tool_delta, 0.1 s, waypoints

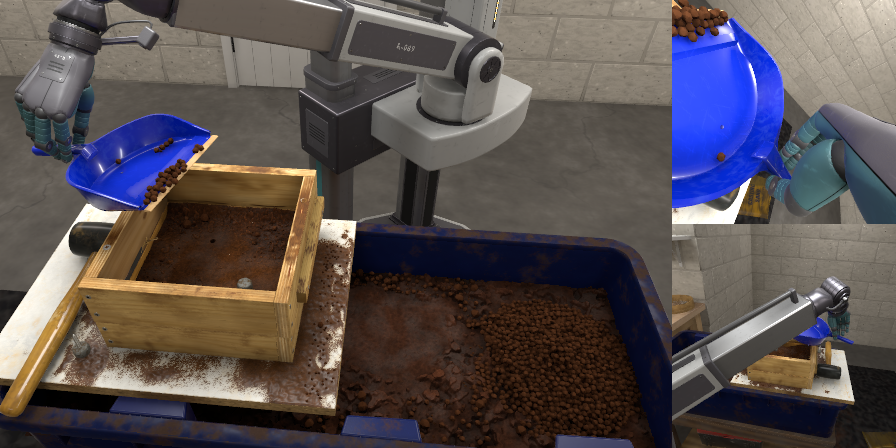R -377 450 647, -22 97 3, -23 -2 -97, 16, tips 15 31 122, 17 63 122, 4 62 123, -12 52 118, -28 59 108. Camera 781, -1 68 73, 100 1 0

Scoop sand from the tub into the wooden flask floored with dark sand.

R501501500500500500485t502532484i502478492m500492497r501500500l500501500
